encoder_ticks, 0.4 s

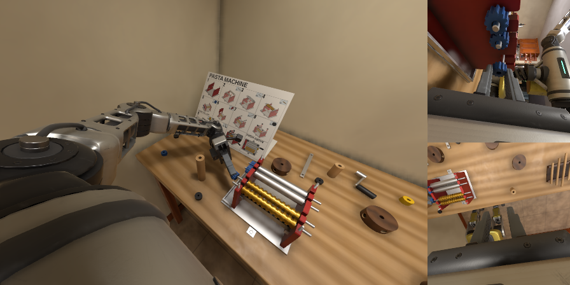R joints 143 46 -104 97 -51 109 -126, 360 -214 1266, 0 0 -100, 0 -100 0, 31. L joints 61 52 -89 73 -24 93 -42, 360 185 932, -51 -84 -17, -31 0 95, 23. Torso joints 442. Base. Head 40 42. Camera 104 55 1322, 57 47 -67, 64 -77 0
3671,2569,860,3156,1471,3287,611,31,2741,2640,1032,2880,1781,3101,1565,23,442,0,0,2048,2501,2526

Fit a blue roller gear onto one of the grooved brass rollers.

3671,2572,859,3157,1471,3287,610,31,2743,2641,1035,2888,1783,3094,1571,0,442,0,0,2048,2500,2526
